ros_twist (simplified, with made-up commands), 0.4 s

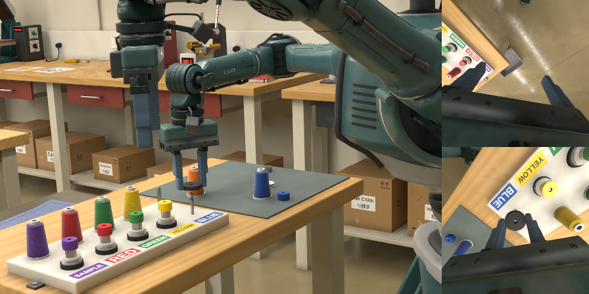R 415 -278 89, 0 1 -100, 93 38 0, 38. L 448 130 280, 0 0 -100, 0 100 0, 110. Base. Camera 339 1143 479, 1 -98 -22, -100 0 -5

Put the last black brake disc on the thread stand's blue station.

right_twist: {linear: {x: -0.001, y: 0.000, z: -0.007}, angular: {x: -0.01, y: 0.00, z: 0.01}}
right_gripper: {position: 0.028}
left_twist: {linear: {x: 0.000, y: 0.000, z: 0.000}, angular: {x: 0.00, y: 0.00, z: 0.00}}
left_gripper: {position: 0.110}
cmd_vel: {linear: {x: 0.000, y: 0.000}, angular: {z: 0.000}}
